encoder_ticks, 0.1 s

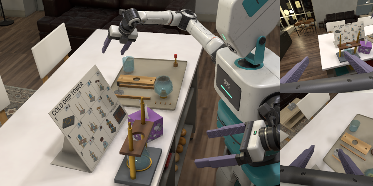R joints 141 74 -124 97 -112 95 104, 477 -583 276, 30 -51 -80, -95 -10 -29, 86. L joints 13 52 55 135 -76 99 4, 356 318 349, 74 -52 -42, -58 -82 0, 128. Torso joints 393. Base. Camera 707 1114 1055, -17 -84 -52, -97 23 -4
3653,2894,636,3154,779,3133,3226,86,2198,2641,2679,3585,1187,3177,2089,128,393,0,0,2048

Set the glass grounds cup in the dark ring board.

3657,2981,625,3188,680,3135,3157,86,2198,2641,2679,3585,1187,3177,2090,128,393,0,0,2048
